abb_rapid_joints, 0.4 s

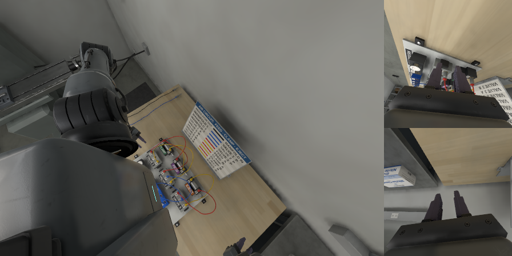R joints -49 22 -5 130 7 -38 4, 299 -277 216, 68 1 -73, -18 97 -16, 31. L joints -4 75 -112 95 40 8 25, -36 389 84, 25 -44 -87, 87 49 0, 31. Torso joints 737. Base. Head 68 69. Camera 181 52 964, 14 34 -93, 93 -37 0
T_ROB_R: MoveAbsJ [-49.1,22.5,-5.1,130.0,6.9,-37.6,4.3], vmax, fine, tool0;
T_ROB_R: g_MoveTo 30.6;
T_ROB_L: MoveAbsJ [-4.4,74.9,-111.8,94.8,39.8,8.1,24.8], vmax, fine, tool0;
T_ROB_L: g_MoveTo 30.5;
Set_torso [737.2];
Set_base [0.0,0.0,0.0];
Set_head [68.0,68.8];

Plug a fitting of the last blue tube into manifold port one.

T_ROB_R: MoveAbsJ [-49.1,22.4,-5.1,130.0,7.0,-37.6,4.2], vmax, fine, tool0;
T_ROB_L: MoveAbsJ [-5.3,74.9,-111.9,93.1,40.9,9.3,25.6], vmax, fine, tool0;
Set_base [0.1,0.2,0.0];
Set_head [67.9,68.8];
